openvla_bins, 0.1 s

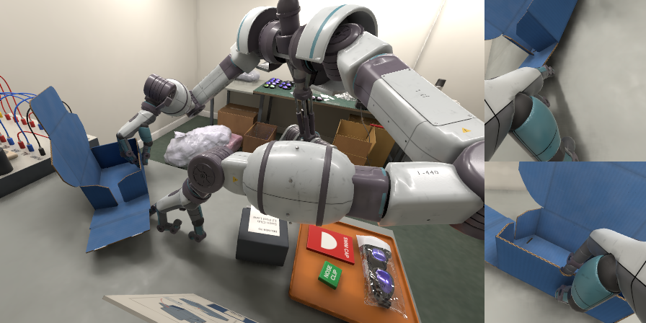R -347 -2 755, 10 94 32, -87 24 -42, 0, tips 24 49 153, 33 66 155, 6 65 154. L -164 198 587, -2 93 36, 94 14 -31, 72, tips 24 -23 134, 38 -177 120, 8 -54 93. Base. Camera 491, 9 -85 -51

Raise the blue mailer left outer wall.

130 132 132 126 126 131 0 128 128 128 128 128 128 128 128 128 128 128 128 128 128 128 155 128 128 128 128 128 128 128 128 128 128 128 128
